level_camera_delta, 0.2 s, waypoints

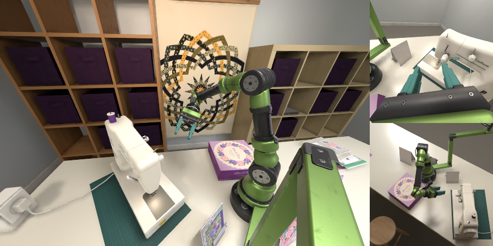R -8 298 458, -33 52 -79, -92 -35 16, 52. Camera 575, 0 47 88, 100 0 0

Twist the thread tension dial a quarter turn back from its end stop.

R498514498486511499500
